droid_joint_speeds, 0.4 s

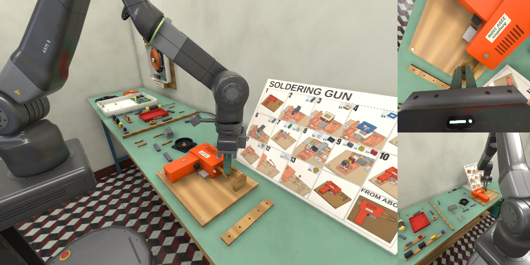R joints 36 54 76 0 50 -167, 480 -382 69, 0 0 -100, 75 66 0, 8. Torso joints 487. Base. Camera 179 -667 402, 52 72 -47, 79 -61 -5

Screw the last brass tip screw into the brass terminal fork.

[-0.02, -0.01, 0.01, 0.00, -0.01, 0.02, 1.00, 0.000, 0.000, 0.000, 0.000]
